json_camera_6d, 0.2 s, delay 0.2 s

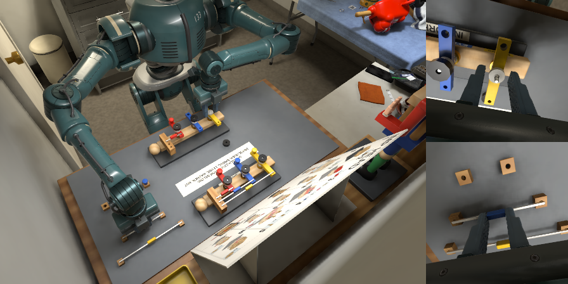R -205 245 805, -2 60 80, 83 -44 35, 25. L -10 -114 1000, -1 60 80, 82 -45 35, 33. Base. Camera 1699, 2 -59 -80
{"right": {"position": [-0.205, 0.245, 0.805], "rotation": [-0.564, -0.669, 0.484, 0.826, -0.444, 0.349], "gripper": 0.025}, "left": {"position": [-0.010, -0.114, 1.000], "rotation": [-0.567, -0.665, 0.485, 0.824, -0.448, 0.347], "gripper": 0.033}, "base": [0.000, 0.000, 0.000]}

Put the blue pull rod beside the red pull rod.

{"right": {"position": [-0.202, 0.225, 0.789], "rotation": [-0.564, -0.670, 0.483, 0.826, -0.445, 0.347], "gripper": 0.000}, "left": {"position": [-0.002, -0.128, 0.981], "rotation": [-0.567, -0.666, 0.485, 0.824, -0.448, 0.347], "gripper": 0.034}, "base": [0.000, 0.000, 0.000]}
